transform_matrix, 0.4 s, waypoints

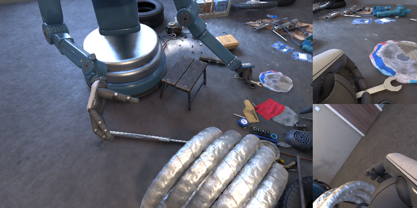R 754 1 427, 64 75 -15, 72 -66 -22, 136, tips 21 -15 175, 30 148 177, 6 149 178, -18 150 173, -40 147 146. L 257 898 -3, 32 39 -86, 77 -63 0, 0, tips 26 -49 154, 27 -77 156, 9 -62 100, -14 -58 89, -30 -57 80. Camera 1190 78 1002, -64 8 -77, 15 99 -3
right matrix: 0.263 0.719 0.643 0.754 -0.031 -0.660 0.751 0.001 0.964 -0.218 -0.151 0.427; gripper: 0.136; thumb: 0.021 -0.015 0.175; index: 0.030 0.148 0.177; middle: 0.006 0.149 0.178; ring: -0.018 0.150 0.173; little: -0.040 0.147 0.146
left matrix: 0.549 0.773 0.319 0.257 0.668 -0.635 0.387 0.898 0.502 0.001 -0.865 -0.003; gripper: 0.000; thumb: 0.026 -0.049 0.154; index: 0.027 -0.077 0.156; middle: 0.009 -0.062 0.100; ring: -0.014 -0.058 0.089; little: -0.030 -0.057 0.080

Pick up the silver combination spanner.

right matrix: 0.262 0.720 0.643 0.754 -0.032 -0.660 0.751 0.001 0.964 -0.217 -0.150 0.427
left matrix: 0.550 0.774 0.314 0.255 0.669 -0.633 0.389 0.898 0.500 -0.004 -0.866 0.008; thumb: 0.025 -0.052 0.153; index: 0.027 -0.074 0.155; middle: 0.009 -0.062 0.098; ring: -0.014 -0.058 0.088; little: -0.030 -0.056 0.079
